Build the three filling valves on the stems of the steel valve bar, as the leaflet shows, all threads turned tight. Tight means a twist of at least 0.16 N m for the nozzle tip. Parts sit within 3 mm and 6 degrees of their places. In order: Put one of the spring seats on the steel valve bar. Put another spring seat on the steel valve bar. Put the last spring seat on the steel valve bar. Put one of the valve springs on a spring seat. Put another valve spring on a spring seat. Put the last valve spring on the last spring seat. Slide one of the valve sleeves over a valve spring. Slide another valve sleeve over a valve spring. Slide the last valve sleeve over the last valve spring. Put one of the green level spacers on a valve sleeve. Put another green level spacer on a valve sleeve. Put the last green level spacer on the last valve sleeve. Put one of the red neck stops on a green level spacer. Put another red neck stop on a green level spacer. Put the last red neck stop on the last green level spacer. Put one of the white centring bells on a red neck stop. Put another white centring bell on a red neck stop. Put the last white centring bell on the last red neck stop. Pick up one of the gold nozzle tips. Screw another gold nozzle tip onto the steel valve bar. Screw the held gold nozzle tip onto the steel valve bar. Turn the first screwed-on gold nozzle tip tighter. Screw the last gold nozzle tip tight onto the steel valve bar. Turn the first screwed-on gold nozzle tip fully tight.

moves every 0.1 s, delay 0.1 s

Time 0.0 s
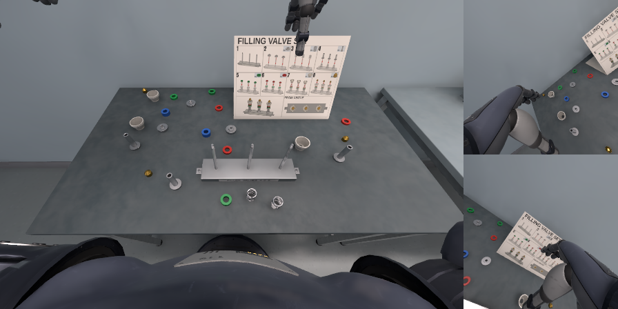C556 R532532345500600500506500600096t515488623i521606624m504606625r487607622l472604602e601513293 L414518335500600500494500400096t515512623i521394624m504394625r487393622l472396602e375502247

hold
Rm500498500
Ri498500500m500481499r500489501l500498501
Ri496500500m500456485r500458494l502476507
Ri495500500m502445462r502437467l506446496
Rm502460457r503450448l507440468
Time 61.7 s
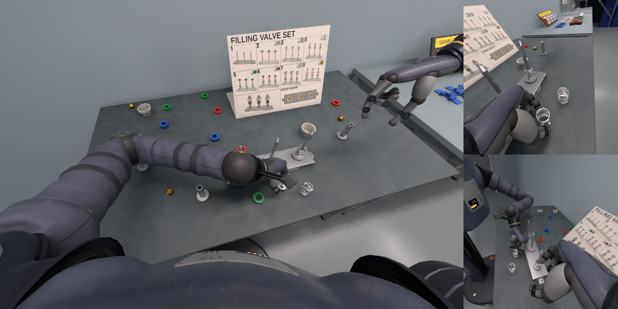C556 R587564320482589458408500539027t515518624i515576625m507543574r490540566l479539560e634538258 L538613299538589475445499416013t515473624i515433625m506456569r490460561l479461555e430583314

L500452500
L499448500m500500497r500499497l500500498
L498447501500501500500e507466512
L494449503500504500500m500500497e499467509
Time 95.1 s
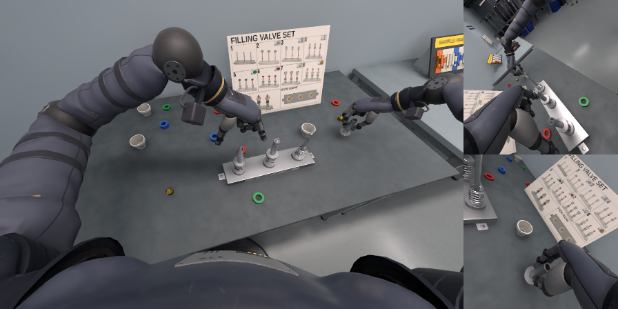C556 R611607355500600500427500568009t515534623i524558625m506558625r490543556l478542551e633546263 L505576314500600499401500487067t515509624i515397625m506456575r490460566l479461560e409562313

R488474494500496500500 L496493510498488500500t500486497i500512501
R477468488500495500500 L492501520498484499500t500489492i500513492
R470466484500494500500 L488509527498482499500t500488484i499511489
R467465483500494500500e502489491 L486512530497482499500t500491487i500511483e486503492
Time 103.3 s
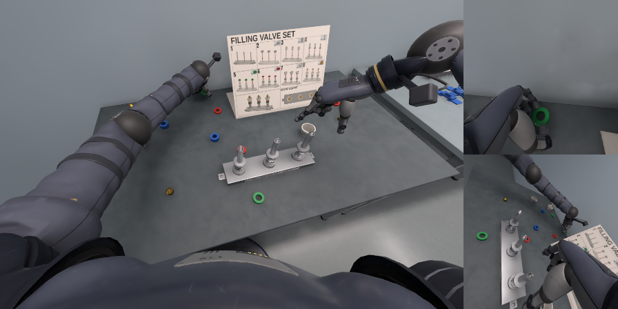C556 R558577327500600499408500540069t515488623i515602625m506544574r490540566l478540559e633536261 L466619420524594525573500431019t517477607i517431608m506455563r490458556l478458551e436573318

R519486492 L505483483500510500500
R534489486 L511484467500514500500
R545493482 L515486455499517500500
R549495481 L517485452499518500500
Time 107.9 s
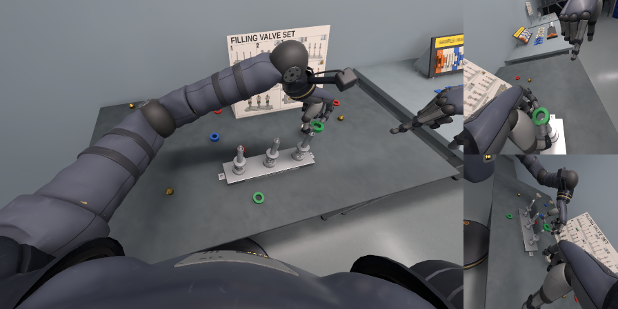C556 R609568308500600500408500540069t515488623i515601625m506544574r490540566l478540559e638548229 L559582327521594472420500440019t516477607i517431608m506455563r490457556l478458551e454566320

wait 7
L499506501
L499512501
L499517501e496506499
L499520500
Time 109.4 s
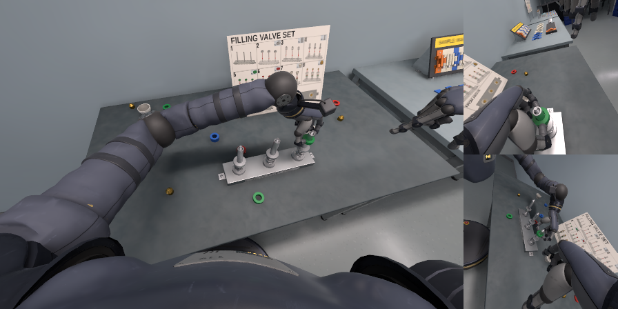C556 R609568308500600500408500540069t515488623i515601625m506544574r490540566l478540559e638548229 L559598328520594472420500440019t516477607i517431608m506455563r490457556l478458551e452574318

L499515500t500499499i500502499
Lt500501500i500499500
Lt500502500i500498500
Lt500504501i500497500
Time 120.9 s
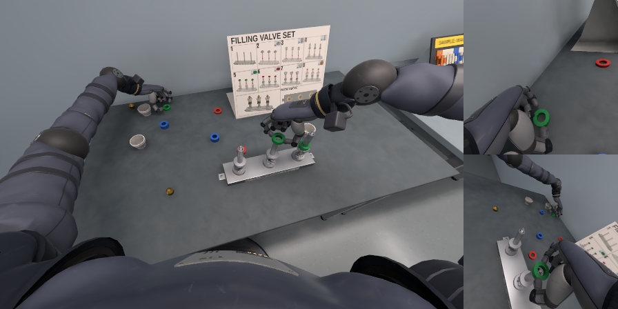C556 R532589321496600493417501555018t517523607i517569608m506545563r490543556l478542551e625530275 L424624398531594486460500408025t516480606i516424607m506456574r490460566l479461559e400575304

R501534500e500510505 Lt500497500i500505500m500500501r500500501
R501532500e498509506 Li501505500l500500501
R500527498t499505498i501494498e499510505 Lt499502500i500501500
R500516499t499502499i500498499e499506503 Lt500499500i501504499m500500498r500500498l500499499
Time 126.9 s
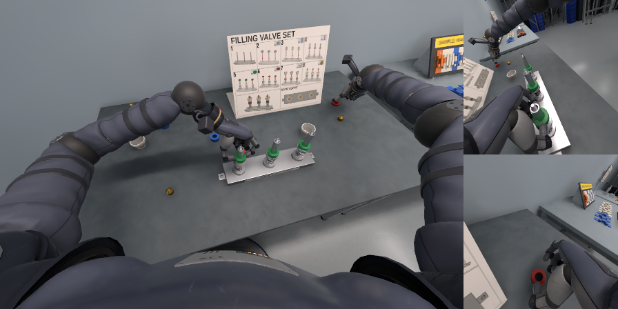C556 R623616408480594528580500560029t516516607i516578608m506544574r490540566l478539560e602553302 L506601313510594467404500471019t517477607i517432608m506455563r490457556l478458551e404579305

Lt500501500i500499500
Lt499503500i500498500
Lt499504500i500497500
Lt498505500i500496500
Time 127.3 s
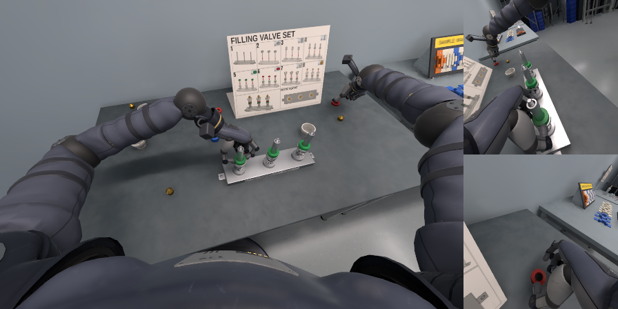C556 R623616408480594528580500560029t516516607i516578608m506544574r490540566l478539560e602553302 L506604313510594467404500471023t517480607i517429608m506455563r490457556l478458551e403581304

Lt499505500i499493499m500501505r500502504l501502502
Lt500503500m500501506l500501503
Li499497500m500500506r500502507l500502506
Lm500500506r500500504l500500504
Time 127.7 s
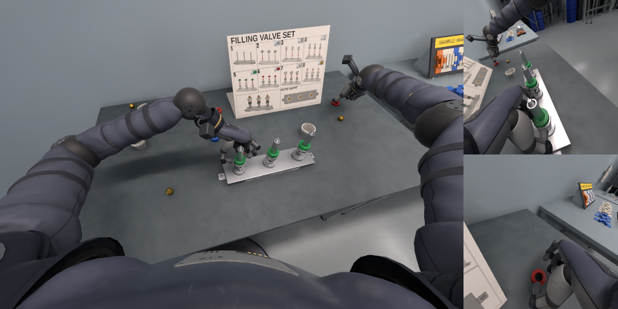C556 R623616408480594528580500560029t516516607i516578608m506544574r490540566l478539560e602553302 L506604313510594467404500471030t516484607i516422607m506456568r490459560l478460554e403581304

Lt500499500m500500505r500500502l500500502
Lm500500504r500500502l500500502
Lm500500502
Lr500500502
Lr500500502l501500501
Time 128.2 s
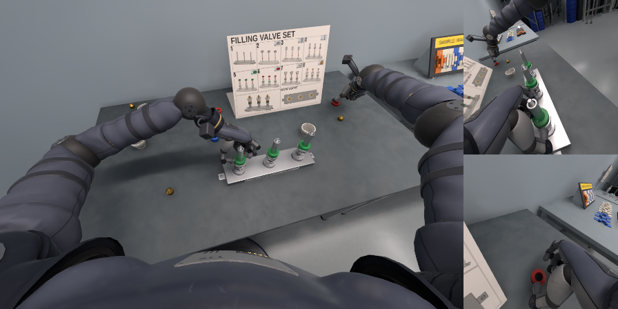C556 R623616408480594528580500560029t516516607i516578608m506544574r490540566l478539560e602553302 L506604313510594467404500471029t516483607i516422608m506456574r490459564l478460558e403581304

L500499500
L501494504r500501501
L501492511l500501501
L503501525
L504514537
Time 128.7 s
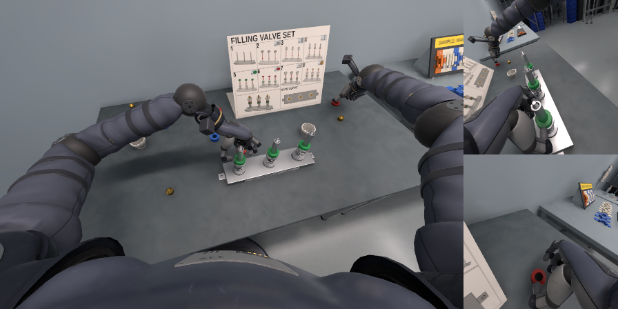C556 R623616408480594528580500560029t516516607i516578608m506544574r490540566l478539560e602553302 L506602317510594467404500471029t516483607i516422608m506456574r490460566l479461559e405580306

L505523543
R500500500 L505527541501500499500
L503527529
L501523515
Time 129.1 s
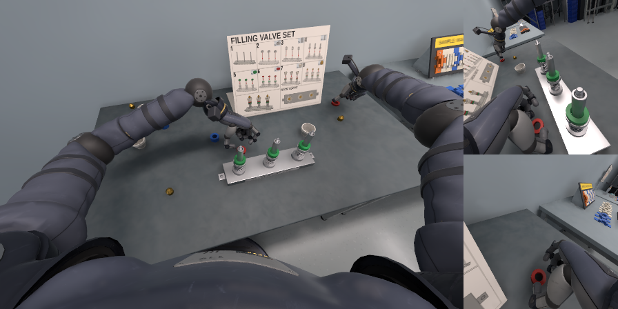C556 R623616408480594528580500560029t516516607i516578608m506544574r490540566l478539560e602553301 L508610333510594467404500471029t516483607i516422608m506456574r490460566l478461560e411582308

L501513506
L500505501
hold
hold
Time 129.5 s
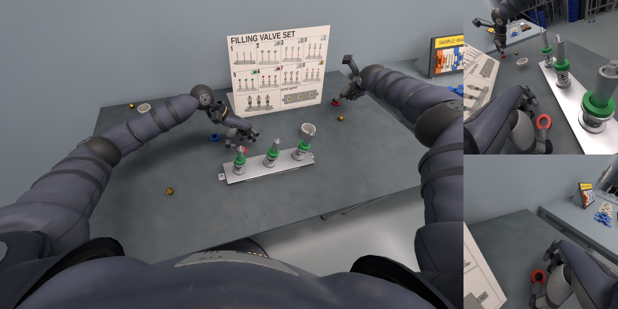C556 R623616408480594528580500560029t516516607i516578608m506544574r490540566l478539560e602553302 L509617337511594468404501471029t516483607i516422608m506456574r490460566l478461560e413585307

L500508500500500501500
L500516500t500498500i500502500
L500518500t500496499
L500516500t500499500
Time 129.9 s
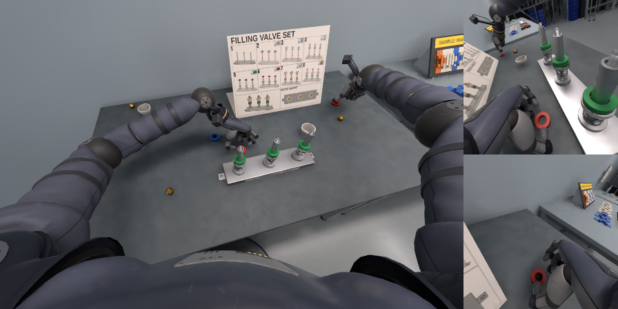C556 R623616408480594528580500560029t516516607i516578608m506544574r490540566l478539560e602553302 L509621337510594468404500471027t516482607i516423608m506456574r490460566l478461560e413587306

L500510499
Lt500501500
hold
Lt501496500i501505500
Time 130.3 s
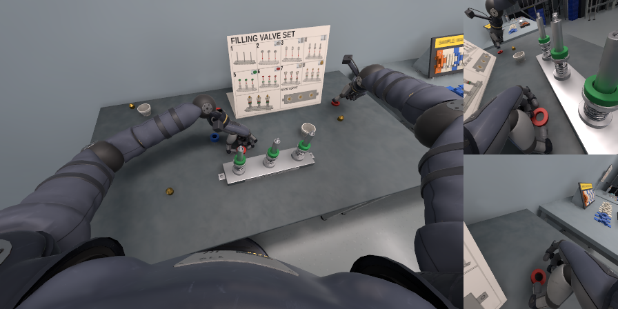C556 R623616408480594528580500560029t516516607i516578608m506544574r490540566l478539560e602553302 L509624337510594468404500471026t516482607i516424608m506456574r490460566l478461560e414588306

Lt501495500
Li501505500
Li500505500
hold
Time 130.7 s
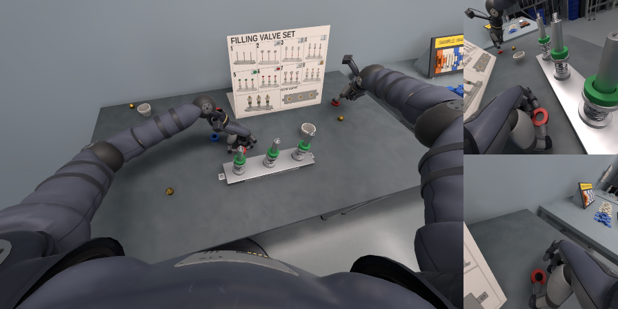C556 R623616408480594528580500560029t516516607i516578608m506544574r490540566l478539560e602553302 L509624337510594468404500471019t517477607i517429608m506456574r490460566l478461560e413588306

L500500500t499502499i500502499
Lt500498499i501504498m500500497r500500498l501499498
Lt500495498i501506497r500500497
L500498500i501505498m500500497r500500497l501500497
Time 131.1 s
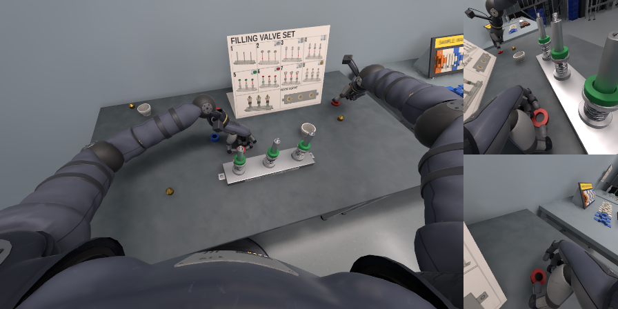C556 R623616408480594528580500560029t516516607i516578608m506544574r490540566l478539560e602553302 L509624337510594468404500471019t517478606i517432607m506456572r490460565l479461559e413588306

L500490500t500493498i501507498m500500497r500500497l500500497
L500479500t500493498i501508498m500500497r500500497e498488506
L500467500m500500497r500500497l500500498
L500459499m500500497r500500497l501499498
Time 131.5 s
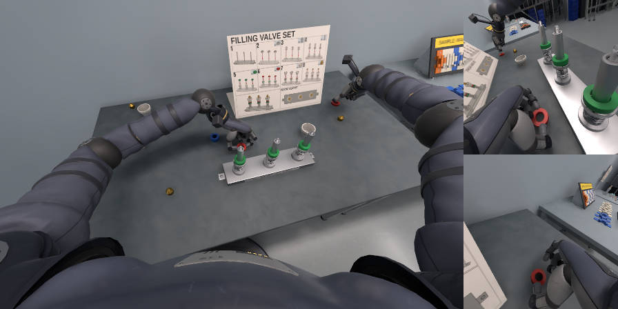C556 R623616408480594528580500560029t516516607i516578608m506544574r490540566l478539560e602553302 L509618337510594468404500471018t517477607i517431608m506456569r490460561l479460555e413585307

L500455496
L499455493m500500497r500499497l500499498
L498456486499500500500
L497459480
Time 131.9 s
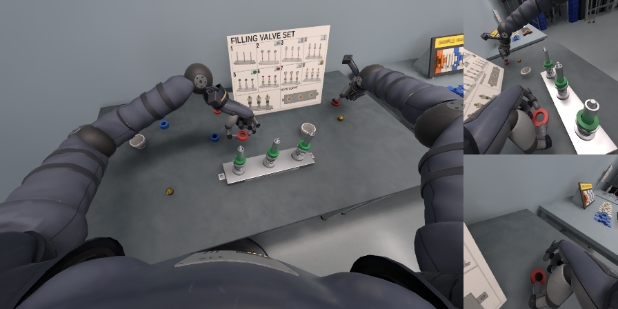C556 R623616408480594528580500560029t516516607i516578608m506544574r490540566l478539560e602553302 L508599335510594468404500471018t517477607i517431608m506456565r491460558l479459553e412578310

L496463473m500499498r499499499l500499499
L496468468e490484501
L496474466
L496481467r500498499l500500499
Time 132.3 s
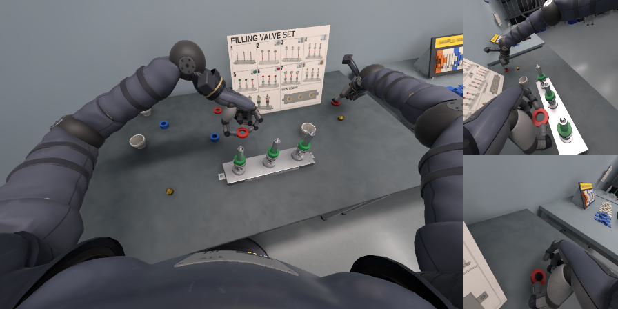C556 R623616408480594528580500560029t516516607i516578608m506544574r490540566l478539560e602553302 L507583322510594468404500471018t517477607i517431608m506455563r490459557l478458552e409570311

L497494475
L498505486
L499507494
hold
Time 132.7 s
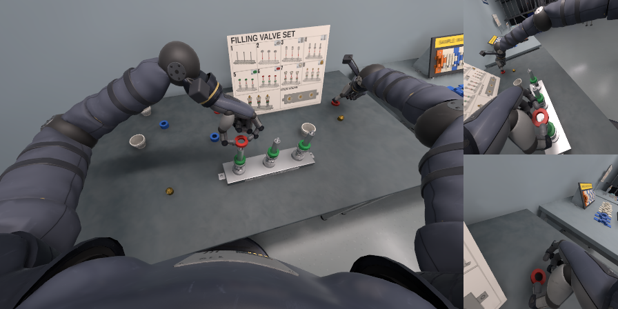C556 R623616408480594528580500560029t516516607i516578608m506544574r490540566l478539560e602553302 L506582313510594467404500471018t517477607i517431608m506455563r490457556l478458551e406569310

hold
hold
L500505500
L500511500
L500515500
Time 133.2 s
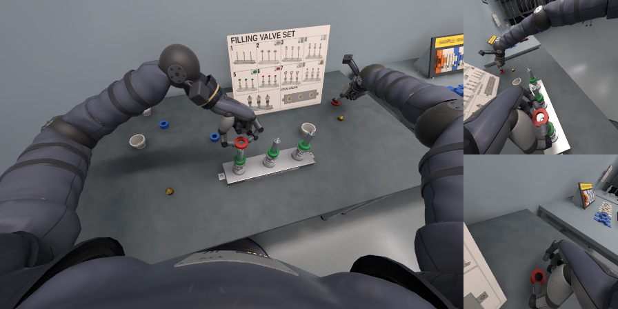C556 R623616408480594528580500560029t516516607i516578608m506544574r490540566l478539560e602553302 L506584313510594467404500471018t517477607i517431608m506455563r490457556l478458551e405571310

L500517500
L500523500
L500529500
L500528500
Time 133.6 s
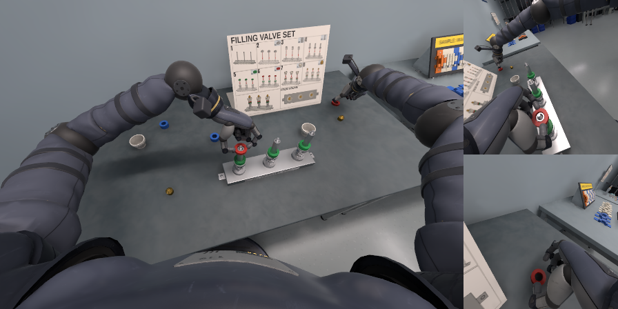C556 R623616408480594528580500560029t516516607i516578608m506544574r490540566l478539560e602553302 L506591313510594467404500471018t517477607i517431608m506455563r490457556l478458551e405574308

L500522500t500495498i501506497
L500512500t500498499i500502499
Lt500501500i500499500
Lt500503500i500498500
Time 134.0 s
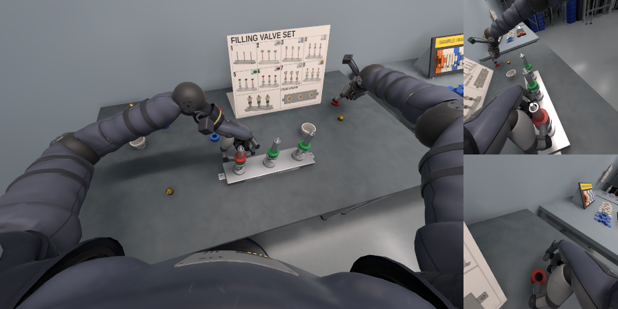C556 R623616408480594528580500560029t516516607i516578608m506544574r490540566l478539560e602553302 L506600313510594467404500471018t517477607i517431608m506455563r490457556l478458551e404579305

Lt499504501i499497500
Lt499505500i499496500
Lt499505500i499493500m500501505r500502504l500501504
Lm500501506r500501504l500501503
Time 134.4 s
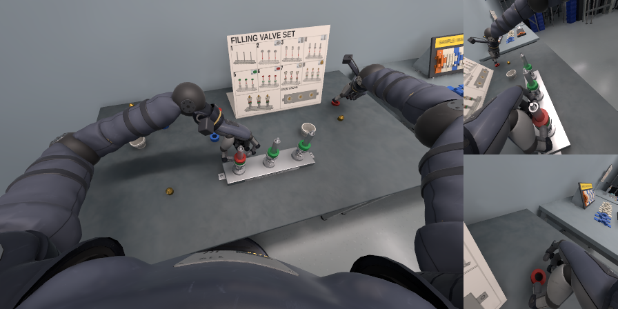C556 R623616408480594528580500560029t516516607i516578608m506544574r490540566l478539560e602553302 L506600313510594467404500471026t516482607i516427608m506455563r490457556l478458551e404579305

Lt500501500i500497499m500500506r500502507l501502506
Lm500500506l501500503
Lm500500505r500500503l500500503
Lr500500502l500500502
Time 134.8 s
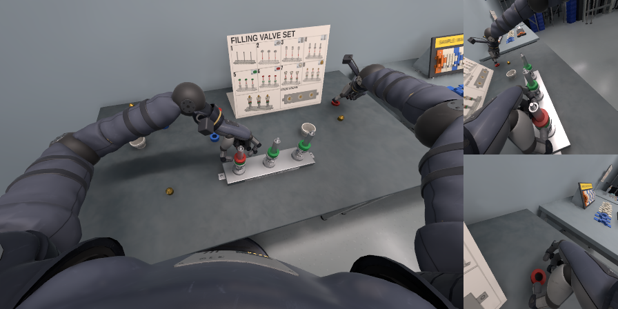C556 R623616408480594528580500560029t516516607i516578608m506544574r490540566l478539560e602553302 L506600313510594467404500471029t516484607i516423607m506456571r490460563l479460557e404579305

Lm500500502r500500502
hold
Lr500500501l501500501
L500499500500499500500
L499494504500497500500l500501501
L497490510501495500500
